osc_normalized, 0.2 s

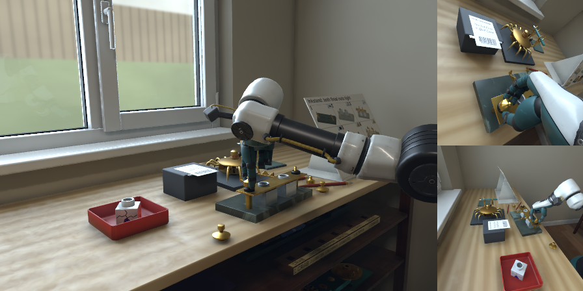R 509 -506 87, 1 1 -100, 27 -96 -1, 17, tips 12 29 124, 24 62 125, 6 60 123, -10 42 56, -22 42 51. Base. Camera 340 273 317, 30 -94 -18, -95 -30 -2

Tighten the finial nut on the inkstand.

[0.002, 0.003, -0.002, 0.004, 0.002, -0.644, 0.96, 0.004, -0.015, 0.006, 0.003, 0.007, 0.001, 0.000, 0.000, 0.000, -0.001, 0.007, -0.004, 0.000, 0.000, 0.000, 0.000, 0.000, 0.000]
